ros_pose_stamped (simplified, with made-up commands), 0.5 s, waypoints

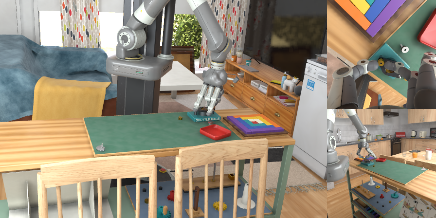R 268 511 909, 0 0 -100, 97 -24 0, 14, tips 0 -20 158, 30 116 164, 0 18 160, -30 123 159. Base. Camera 1932 750 1494, -90 -26 -35, -29 95 6
pose: {position: {x: 0.2679, y: 0.5110, z: 0.9086}, orientation: {x: -0.786, y: -0.618, z: 0.001, w: 0.001}}
gripper: {position: 0.0144}
thumb: {thumb_x: 0.0000, thumb_y: -0.0200, thumb_z: 0.1579}
index: {index_x: 0.0303, index_y: 0.1159, index_z: 0.1644}
middle: {middle_x: 0.0000, middle_y: 0.0177, middle_z: 0.1603}
ring: {ring_x: -0.0303, ring_y: 0.1228, ring_z: 0.1588}
base: {forward: 0.0000, left: 0.0000, turn_left: 0.000}

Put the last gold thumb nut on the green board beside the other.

pose: {position: {x: 0.2671, y: 0.5106, z: 0.9089}, orientation: {x: -0.992, y: -0.129, z: -0.002, w: 0.001}}
gripper: {position: 0.0148}
thumb: {thumb_x: 0.0000, thumb_y: -0.0198, thumb_z: 0.1579}
index: {index_x: 0.0303, index_y: 0.1209, index_z: 0.1599}
middle: {middle_x: 0.0000, middle_y: 0.0182, middle_z: 0.1602}
ring: {ring_x: -0.0303, ring_y: 0.1256, ring_z: 0.1561}
